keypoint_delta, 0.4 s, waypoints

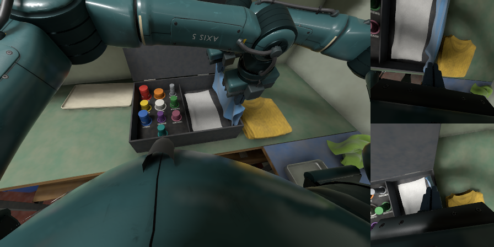R 137 299 469, 10 91 39, 97 -18 16, 2. L 166 295 295, 13 96 25, 97 -18 15, 2. Base. Head -8 55. Camera 459, 0 82 57, 100 0 0

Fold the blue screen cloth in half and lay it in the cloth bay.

R506520500496501499504499501 L504520501504499499496501497 B500500500 E500500
